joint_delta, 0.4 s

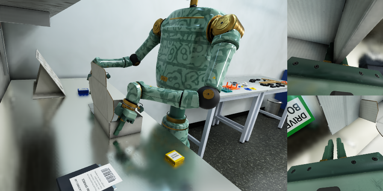R joints 14 38 -15 83 94 -78 26, 468 -306 980, 32 53 -79, -1 83 55, 11. L joints 28 21 -55 91 39 -88 80, 466 125 939, 44 1 -90, -2 100 1, 9. Torso joints 530. Base. Camera 721 748 1353, -49 -81 -33, -87 49 10

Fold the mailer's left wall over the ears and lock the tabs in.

R499497501498495504494492 L500500500500499500500498 B500500500
